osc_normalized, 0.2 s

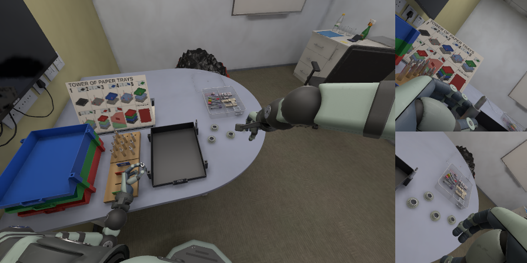R 503 -98 309, 0 0 -100, 100 10 0, 30, tips 13 18 105, 20 60 105, 5 61 105, -9 34 55. L 397 307 120, 83 -55 2, -55 -83 -9, 9, tips 12 -28 104, 20 -50 105, 5 -49 105, -9 -37 47. Base. Camera 130 16 707, 65 12 -75, 19 -98 0

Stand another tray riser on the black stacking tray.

[0.000, 0.000, 0.000, 0.000, 0.000, 0.000, 0.25, 0.000, 0.000, 0.000, 0.000, 0.000, 0.000, 0.000, 0.000, 0.000, 0.000, 0.000, 0.000, 0.010, -0.005, 0.000, -0.017, 0.012, -0.001, 1.00, 0.006, 0.001, 0.000, 0.000, 0.000, 0.000, 0.000, 0.000, 0.000, 0.000, 0.000, 0.000, 0.000, 0.000, 0.000]
